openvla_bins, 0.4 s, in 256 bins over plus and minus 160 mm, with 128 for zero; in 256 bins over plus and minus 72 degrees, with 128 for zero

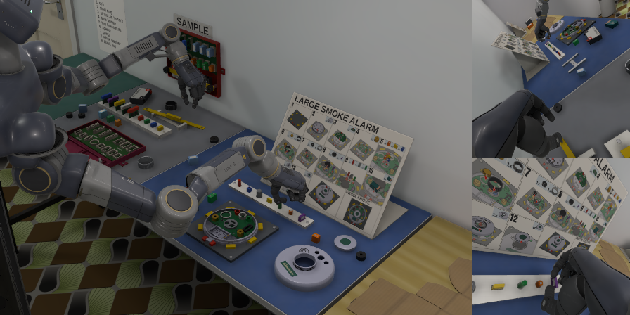R 149 127 1724, 5 85 53, 97 -17 18, 6, tips 18 32 106, 18 62 108, 6 43 74, -10 40 66, -21 39 59. L -155 -184 2100, 1 85 53, -70 -38 61, 12, tips 15 -28 124, 15 -65 125, 7 -44 74, -10 -40 66, -21 -39 59. Base. Camera 1070, -1 -85 -53

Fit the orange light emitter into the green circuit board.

133 133 135 128 126 127 16 128 128 128 128 128 128 128 128 128 128 128 128 128 128 128 128 128 128 128 128 128 31 128 128 128 128 128 128 128 128 128 128 128 128 128 128 128 128 128 128
